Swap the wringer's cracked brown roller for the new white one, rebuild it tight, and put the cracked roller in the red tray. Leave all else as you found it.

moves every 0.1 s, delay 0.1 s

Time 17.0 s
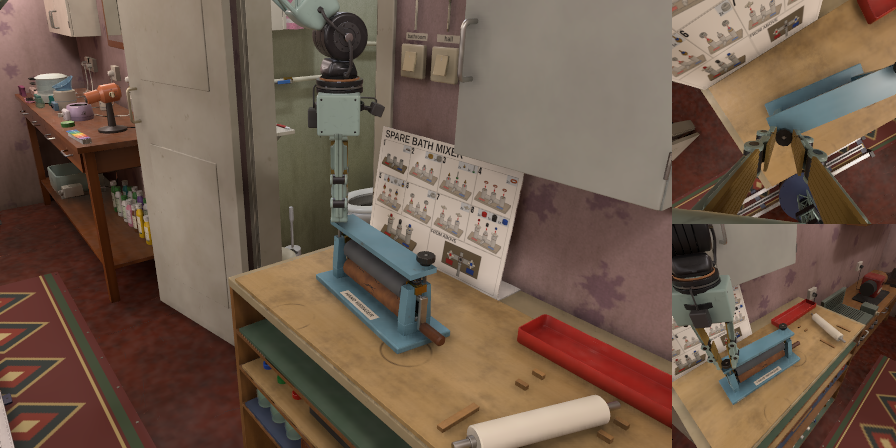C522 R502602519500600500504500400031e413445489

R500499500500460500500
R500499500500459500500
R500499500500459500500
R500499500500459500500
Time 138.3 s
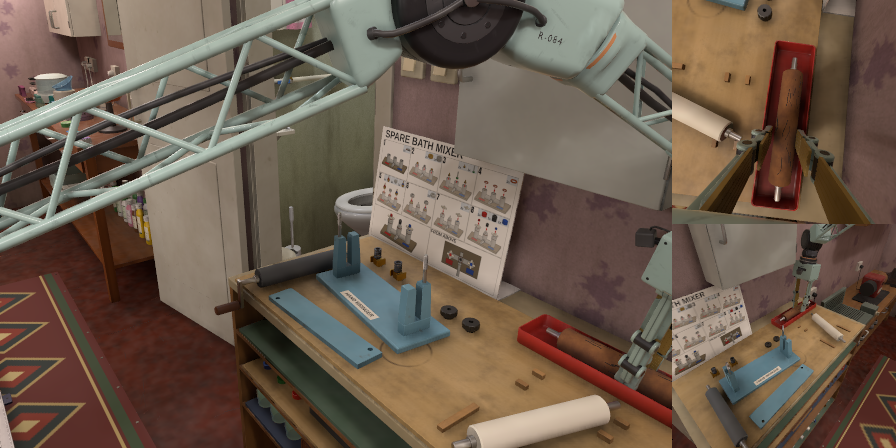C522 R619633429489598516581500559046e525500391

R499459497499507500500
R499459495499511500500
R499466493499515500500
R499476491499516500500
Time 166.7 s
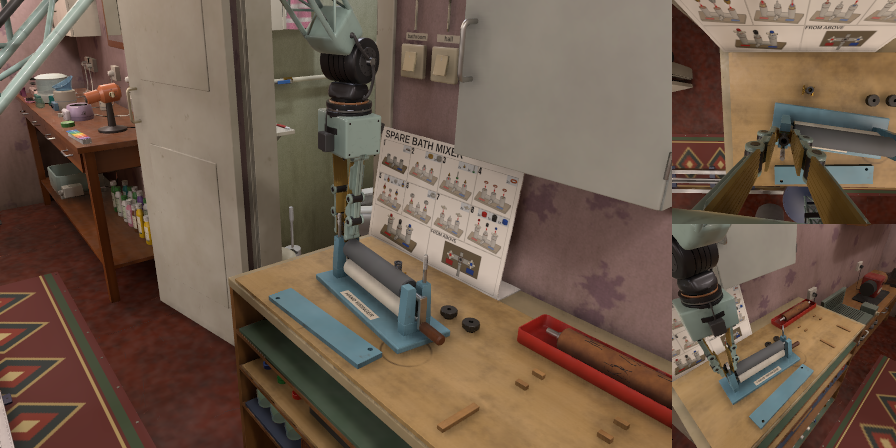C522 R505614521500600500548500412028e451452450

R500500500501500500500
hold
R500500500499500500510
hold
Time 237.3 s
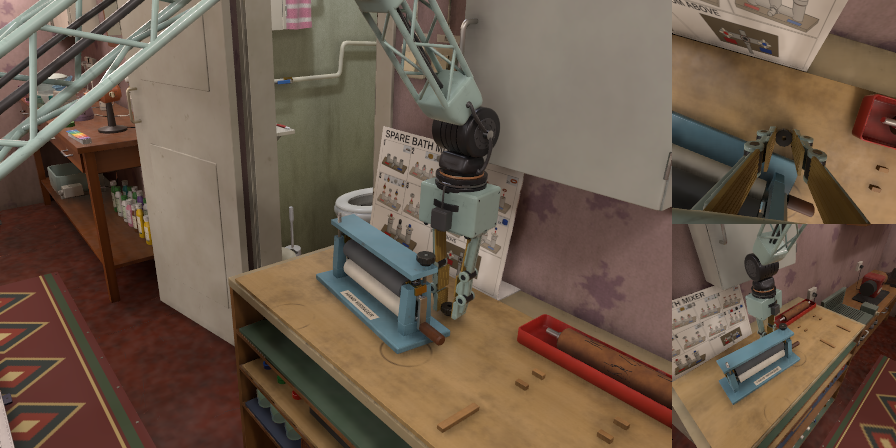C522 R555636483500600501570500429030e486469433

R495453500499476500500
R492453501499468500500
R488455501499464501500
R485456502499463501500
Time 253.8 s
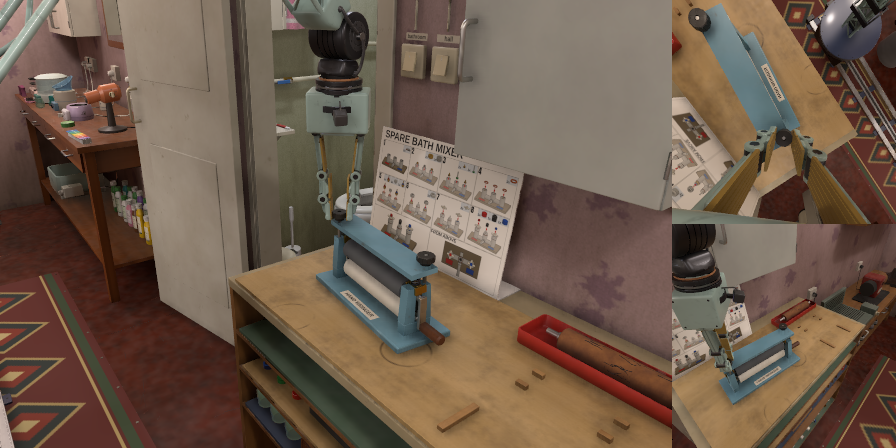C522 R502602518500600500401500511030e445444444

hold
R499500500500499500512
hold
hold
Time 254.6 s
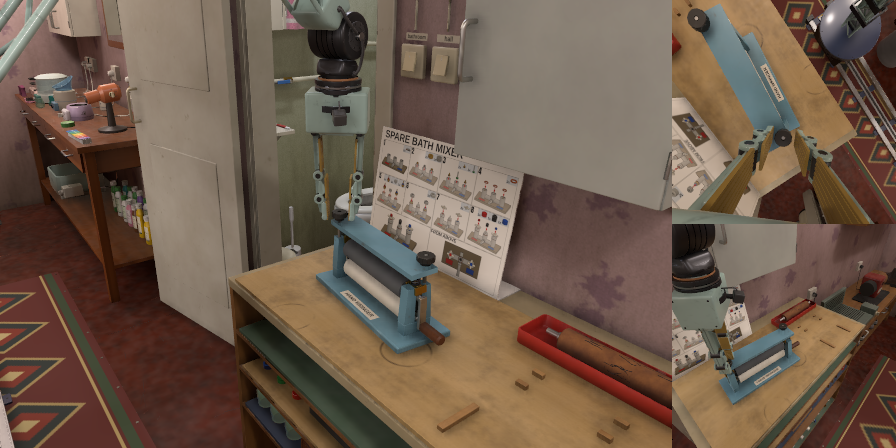C522 R501602518500600500400500509042e445444444

R500501500500462500500
R500500500500459500500
R500499500500459500500
R500500500500459500500
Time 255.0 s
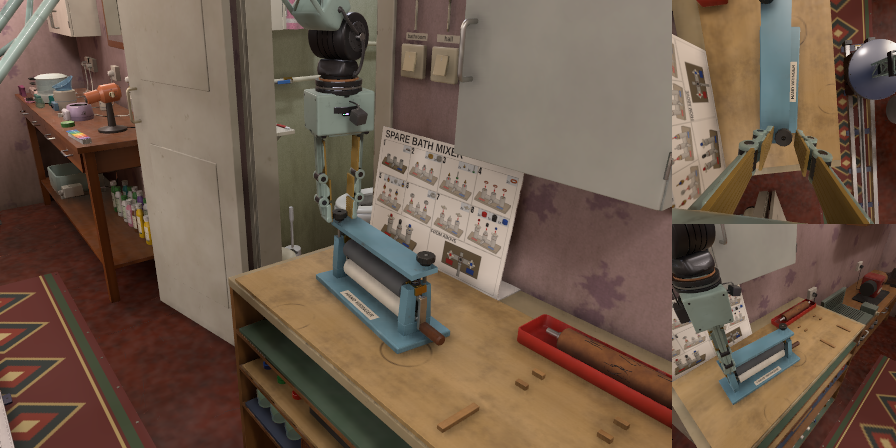C522 R502602519500600500414500449042e446444445

R500500500500459500500
R500500500500459500500
R500500500500459500500
R500500500500459500500
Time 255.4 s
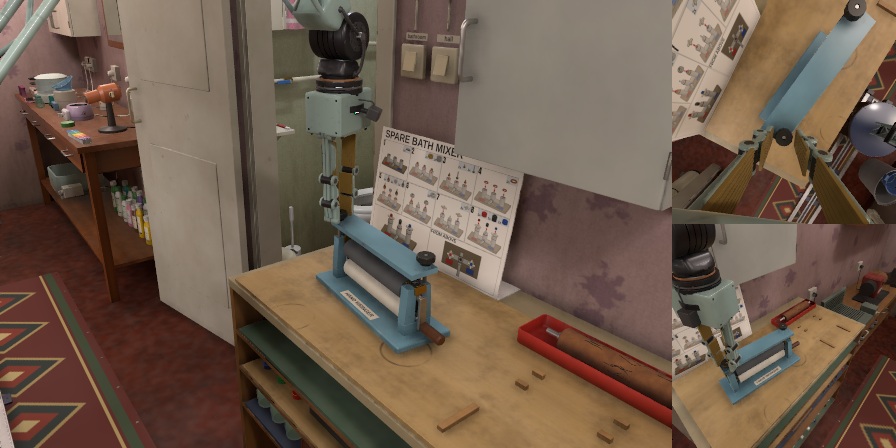C522 R501602519500600500460500409042e446444444

R500500500500459500500
R500500500500459500500
R500500500500459499500
R500500500500459499500
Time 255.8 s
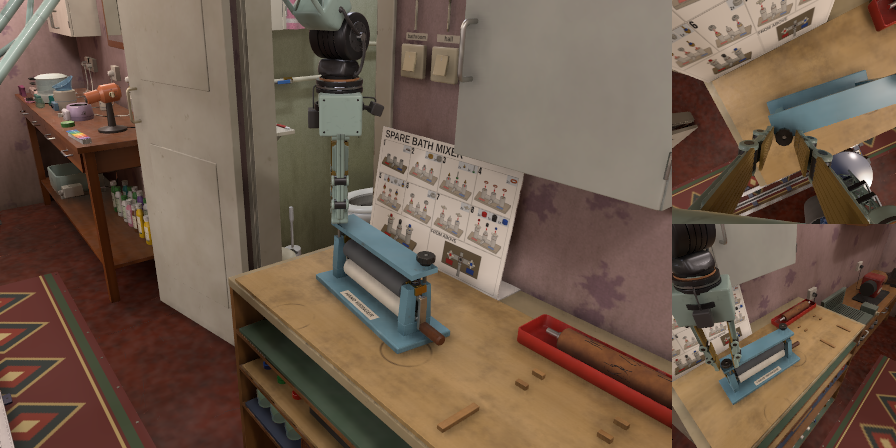C522 R502602519500600501520501402042e446444444

R500500500500459500500
R500500500499459500500
R500500500499459500500
R500500500500459500500
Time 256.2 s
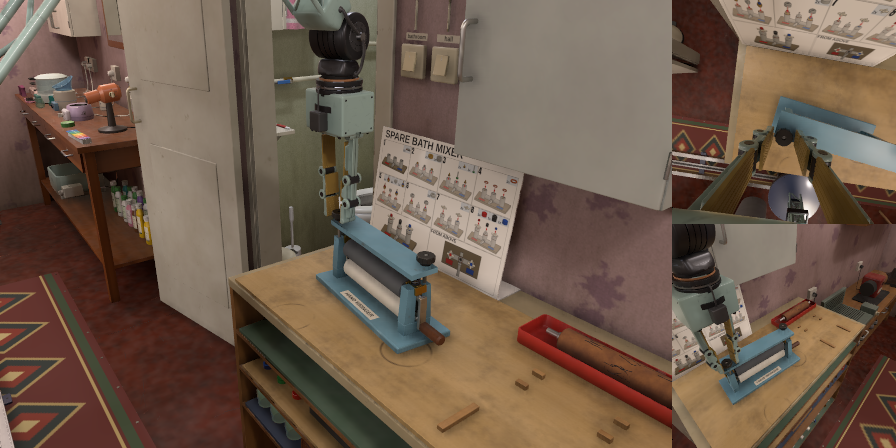C522 R502602519500600500568500426042e446444445

R500500500500459500500
R500500500500459500500
R500500500500459500500
R500500500500459500500
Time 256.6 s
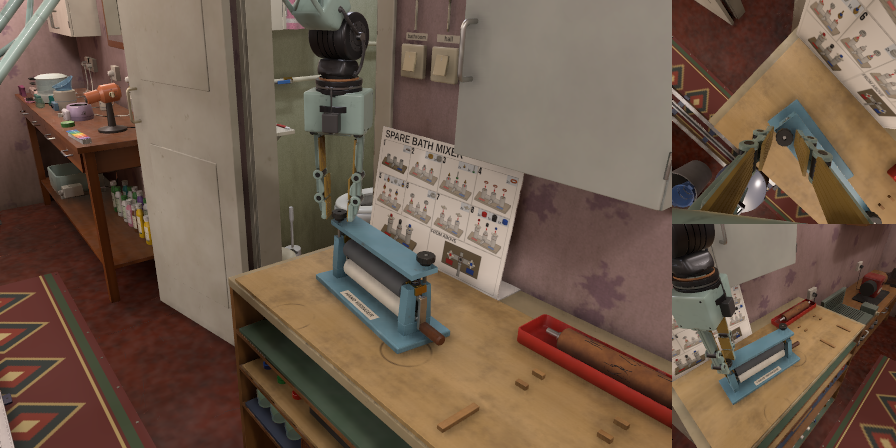C522 R501602519500600500598500479042e446444445

R500500500500459500500
R500500500500459500500
R500500500500459500500
R500500500500459500500
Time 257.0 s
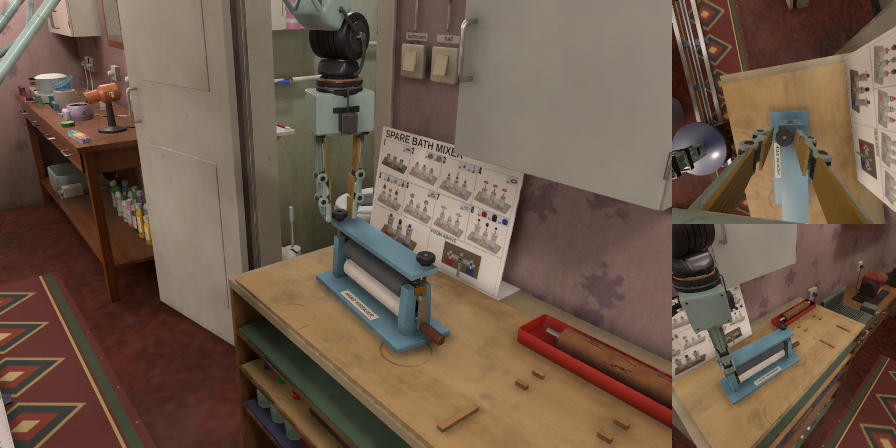C522 R502602519500600500589500546042e446445445

R500500500500459500500
R500500500500459500500
R500500500500459500500
R500500500500459500500
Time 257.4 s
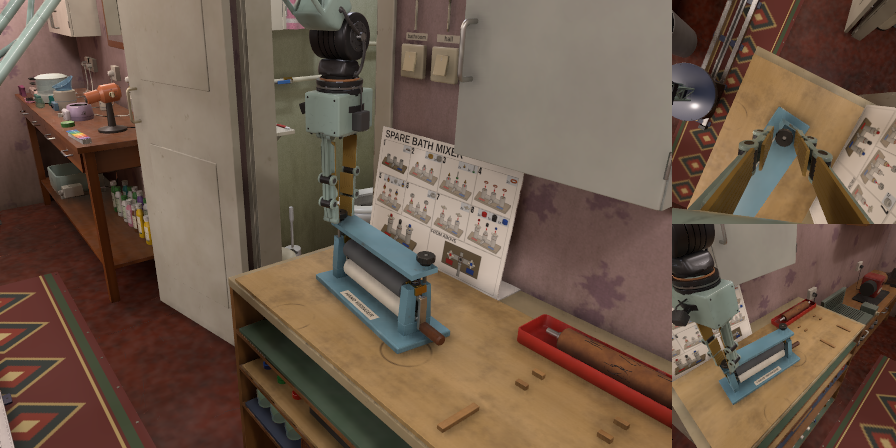C522 R502602519500600500545500589042e446445445

R500500500500460500500
R500500500500459500500
R500500500500459500500
R500500500500460500500
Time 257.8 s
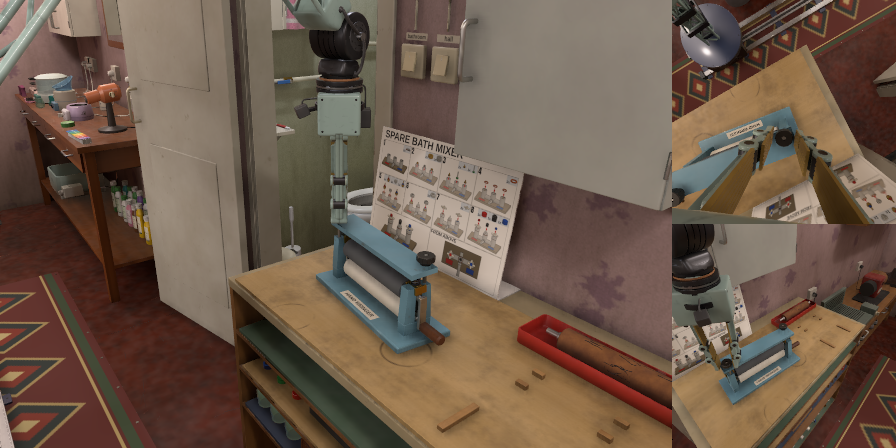C522 R502602519500600500493500600042e446445445

R500500500500473500500
hold
R500500500501499500500
hold
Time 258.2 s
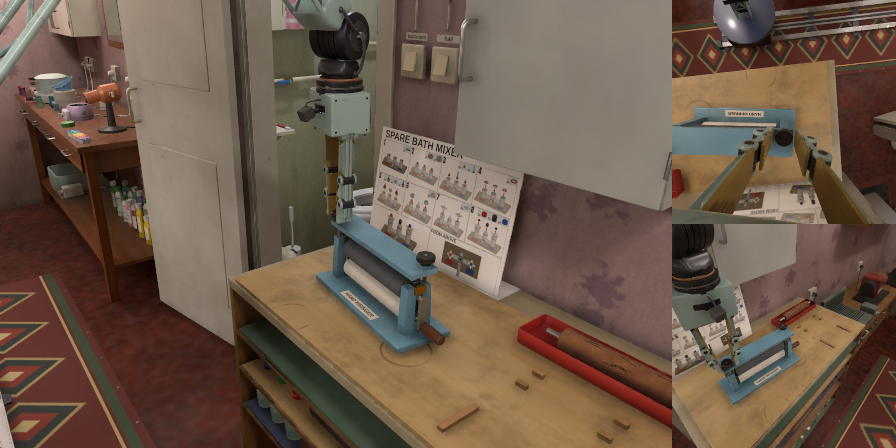C522 R502603519500600500462500593042e446445445

R500499500500500500500
R500500500
R500501500500500500460
R500500500500500500460
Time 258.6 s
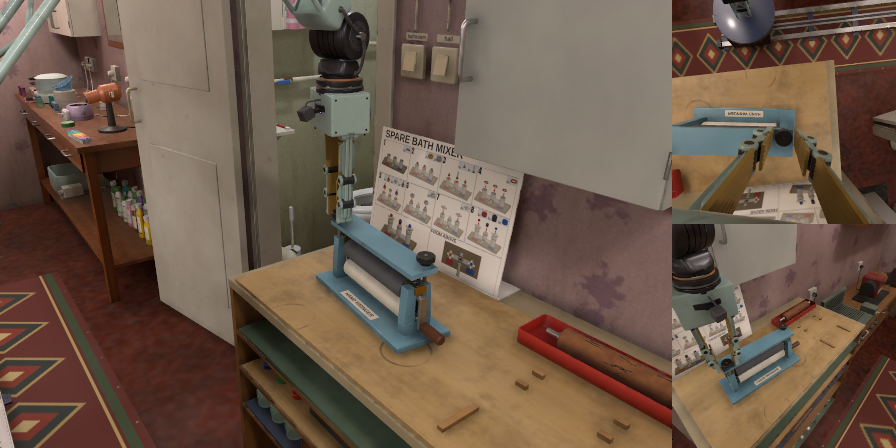C522 R501602519500600500462500593042e446444445

R500500500500500500460
R500500500500500500466
hold
hold
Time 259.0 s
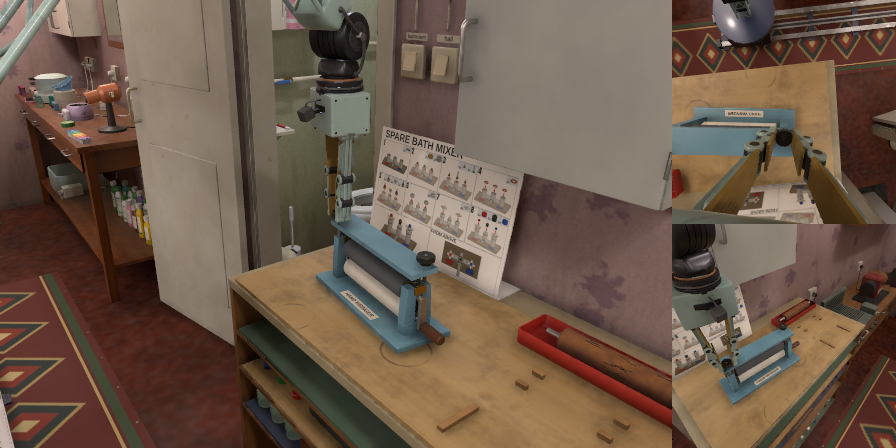C522 R502602519500600500462500593030e446444445

R500500500500501500500
R500500500500514500500
R500500500500530500500
R500500500500539500500
R500500500500541500500
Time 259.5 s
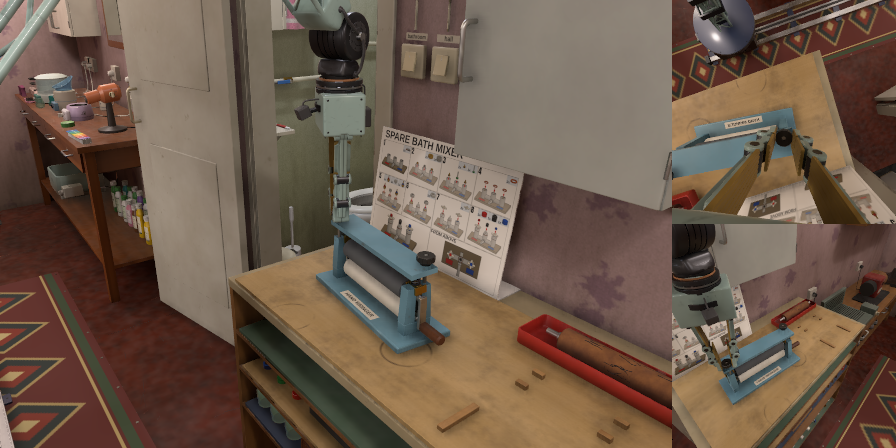C522 R502602519500600500498500600030e446444445

R500500500500541500500
R500500500500541500500
R500500500500541500500
R500500500500541500500
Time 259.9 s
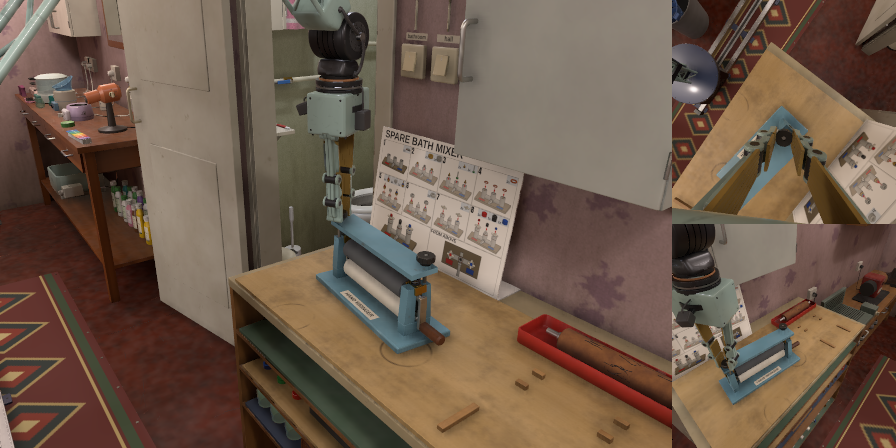C522 R502602519500600500556500583030e446444445

R500500500500541500500
R500500499500541500500
R500500499500541500500
R500500499500541500500
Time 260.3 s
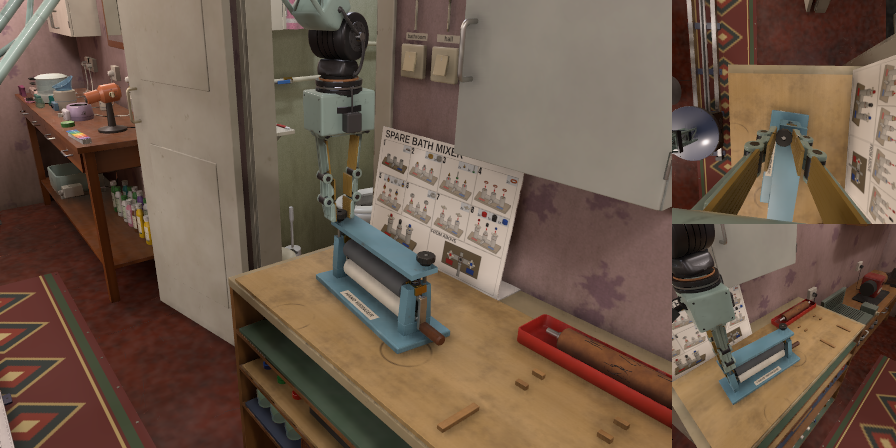C522 R502602519500600500591500542030e446444445

R499500499500541500500
R499500499500541500500
R499500499500542500500
R499500499500541500500
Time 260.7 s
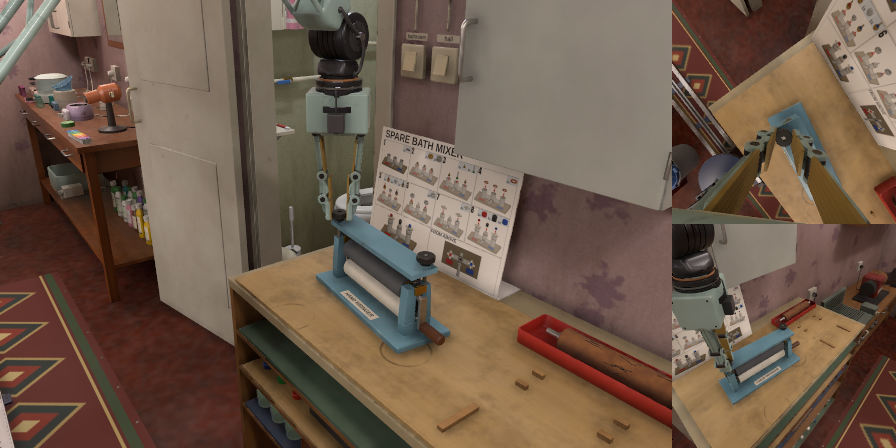C522 R502603519500600500596500474030e446445445

R499500499500541500500
R499500499500541500500
R499500499500541500500
R499500499501541500500
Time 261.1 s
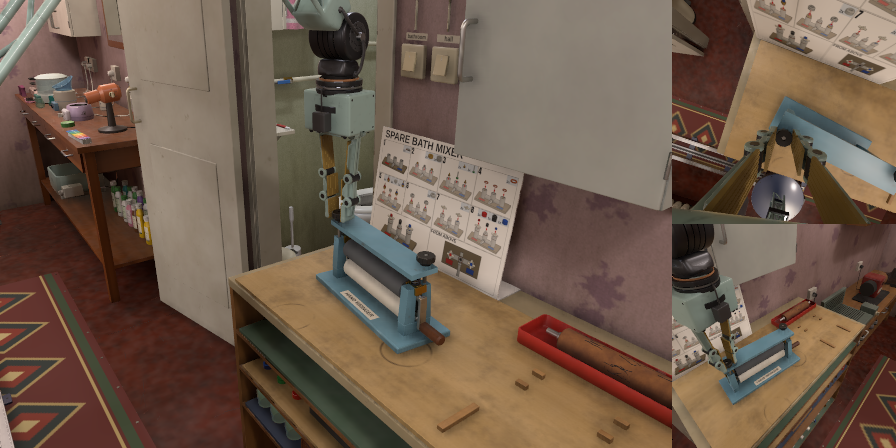C522 R502603519500600500569500428030e446445445

R499500499501541500500
R499500499500541500500
R499500500500541501500
R499500500500541501500
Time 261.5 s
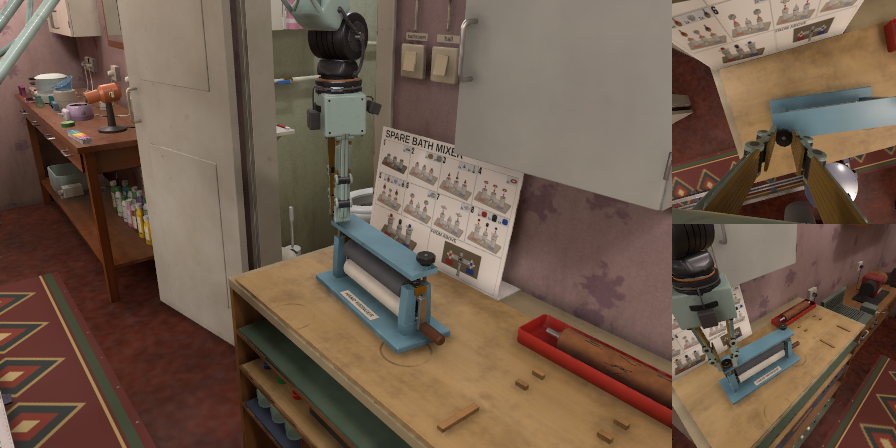C522 R502603519501600500507500400030e446444445

R499500500500541501500
R499500500501541501500
R499500500501541500500
R499500500500541500500
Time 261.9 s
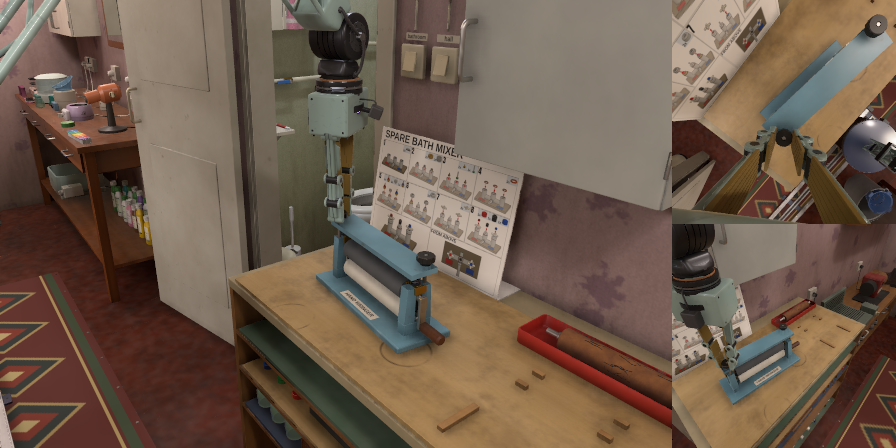C522 R502603519500600500455500411030e446445445

R499500500501541500500
R499500500501541500500
R499500500501541500500
R499500500500541500500
